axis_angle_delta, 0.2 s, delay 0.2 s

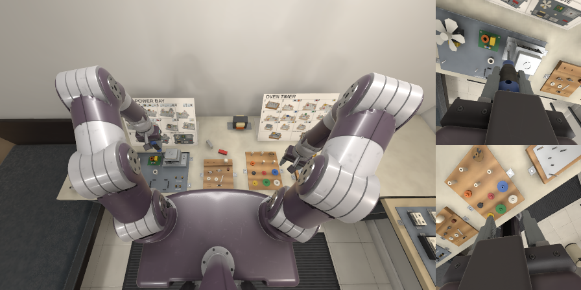R 309 -330 208, 0 0 -100, -47 -88 0, 52. L 419 301 210, -1 1 -100, 10 -100 -1, 32. Base. Camera 31 -1 905, 49 0 -87, -1 -100 0

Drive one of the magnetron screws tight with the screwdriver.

right position: 0.0 0.0 0.0
left position: -0.2 -0.1 -0.4; rotation: -0.01 -0.01 -1.00 53.6; gripper: 0.0
base: 0.0 0.0 0.0
